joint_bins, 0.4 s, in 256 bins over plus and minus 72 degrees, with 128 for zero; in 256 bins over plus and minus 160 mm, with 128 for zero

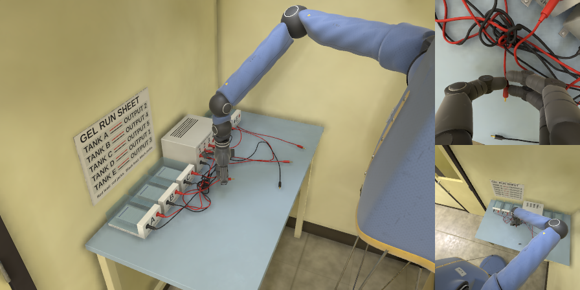R joints 92 30 -127 97 -54 -3 -149, 737 -187 41, 0 0 -100, 57 -82 0, 0, tips 0 -13 158, 15 6 159, -15 12 160. Torso joints 908. Base. Camera 136 843 1016, 43 -71 -55, -86 -51 -2

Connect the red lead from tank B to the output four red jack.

129 138 127 141 127 121 129 0 128 129 128 128 128 128 128 127 128 129 128 128 128
